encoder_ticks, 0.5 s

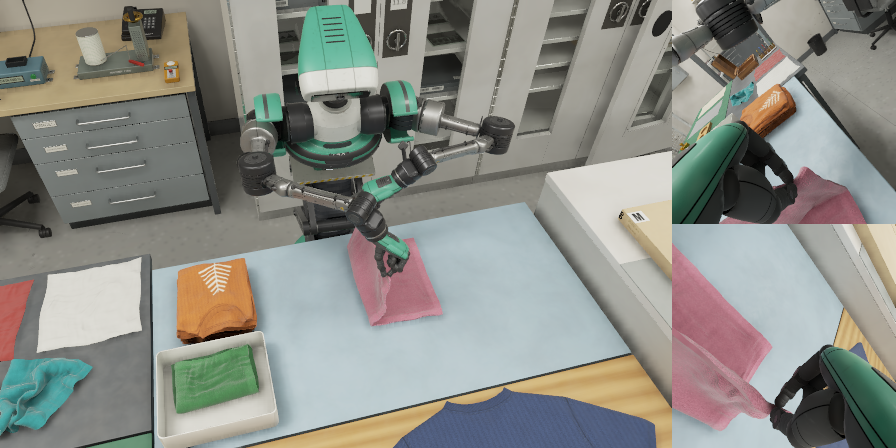R joints 113 12 -88 61 105 -71 -47, 623 40 985, 24 -18 -95, 0 98 -19, 0, tips 15 40 123, 16 55 124, 7 45 64, -10 42 57, -22 41 52. L joints 99 61 -74 126 116 -57 -27, 388 40 983, 1 -20 -98, -3 98 -20, 0, tips 15 -41 123, 16 -55 124, 7 -45 63, -10 -43 56, -22 -42 51. Torso joints 175. Base. Camera 1487 -235 2077, -69 12 -71, 17 99 -1
3332,2185,1050,2740,3246,1239,1513,0,15,40,123,16,55,124,7,45,64,-10,42,57,-22,41,52,3171,2738,1210,3480,3373,1399,1743,0,15,-41,123,16,-55,124,7,-45,63,-10,-43,56,-22,-42,51,175,0,0,2048

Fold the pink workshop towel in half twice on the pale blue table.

3326,2071,1013,2662,3225,1270,1532,0,16,43,122,17,53,123,6,45,64,-10,42,57,-21,42,52,3082,2883,1236,3501,3458,1405,1570,0,17,-52,119,19,-44,120,7,-45,63,-11,-44,55,-21,-41,51,175,0,0,2048
